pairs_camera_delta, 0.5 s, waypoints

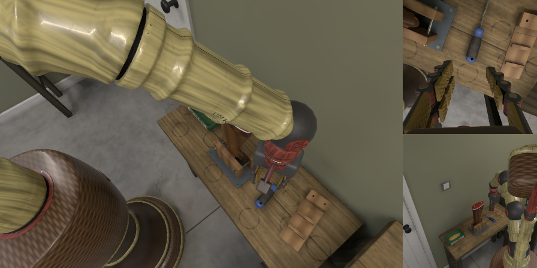R 184 125 606, 13 50 85, 88 34 -33, 50. Base. Camera 813, -13 -50 -86

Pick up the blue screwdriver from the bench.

position x=+26 y=+50 z=+81 rotation rx=+2.1 ry=+10.0 rz=+16.0 | base forward=+0 left=+0 turn_left=+0.0
